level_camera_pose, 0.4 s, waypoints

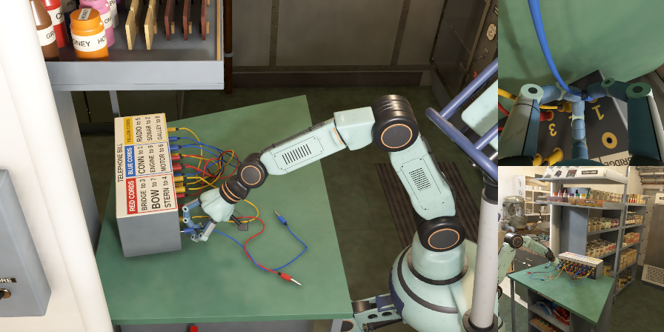R -137 1079 991, -66 74 -12, -54 -58 -61, 6, tips 0 -8 130, 15 9 132, -8 0 130. Base. Camera 1112, 1 65 76, 100 -2 0
R466770498434574488446442439006t500500500i500500500m500500500 B500500500

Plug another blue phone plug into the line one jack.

R462770497432572487448440439000t500510493i482489486m515496488
